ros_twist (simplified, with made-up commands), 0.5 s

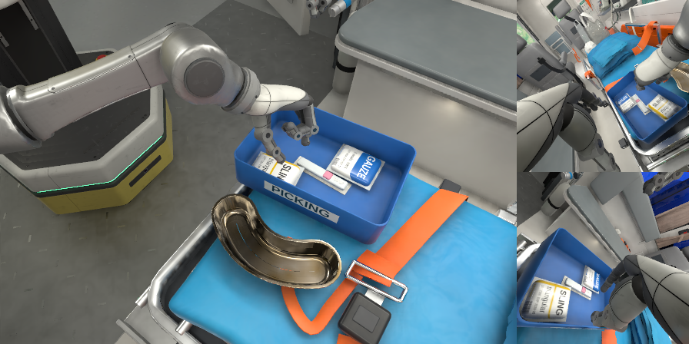R 780 32 571, 39 -8 -92, 30 95 5, 24, tips 14 23 134, 16 79 135, 7 47 81, -11 44 72. L 651 199 719, 0 0 -100, -100 0 0, 104, tips 9 10 133, 25 -112 135, 6 -113 135, -11 -113 131. Camera 959 -301 1055, -34 44 -83, 81 58 -2

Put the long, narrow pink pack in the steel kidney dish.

right_twist: {linear: {x: 0.051, y: 0.107, z: -0.105}, angular: {x: -0.13, y: -0.11, z: 0.50}}
right_gripper: {position: 0.024}
right_thumb: {thumb_x: 0.000, thumb_y: 0.000, thumb_z: 0.000}
right_index: {index_x: 0.000, index_y: 0.000, index_z: 0.000}
right_middle: {middle_x: 0.000, middle_y: 0.000, middle_z: 0.000}
right_ring: {ring_x: 0.000, ring_y: 0.000, ring_z: 0.000}
left_twist: {linear: {x: 0.000, y: 0.000, z: 0.000}, angular: {x: 0.00, y: 0.00, z: 0.00}}
left_gripper: {position: 0.104}
left_thumb: {thumb_x: 0.000, thumb_y: 0.000, thumb_z: 0.000}
left_index: {index_x: 0.000, index_y: 0.000, index_z: 0.000}
left_middle: {middle_x: 0.000, middle_y: 0.000, middle_z: 0.000}
left_ring: {ring_x: 0.000, ring_y: 0.000, ring_z: 0.000}
